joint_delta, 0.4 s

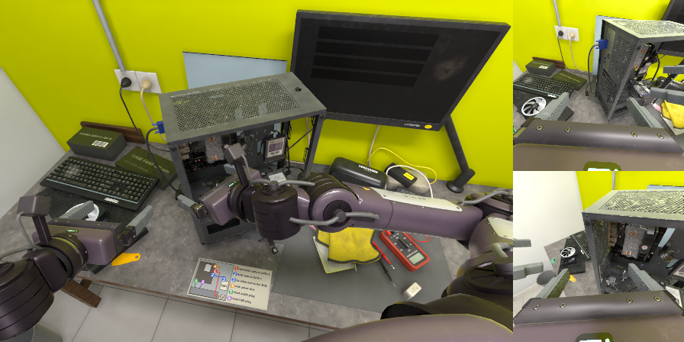R joints 30 56 -51 140 -19 -57 77, 476 -53 403, 81 35 -46, 40 -92 0, 110. L joints 3 58 -17 141 -32 -41 75, 477 125 402, 78 -41 -46, -46 -89 1, 110. Torso joints 856. Base. Head -22 48. Camera 128 -18 813, 62 -26 -74, -38 -93 1

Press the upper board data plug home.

R503491497498498493497500 L493505504500507505496500 B491405481
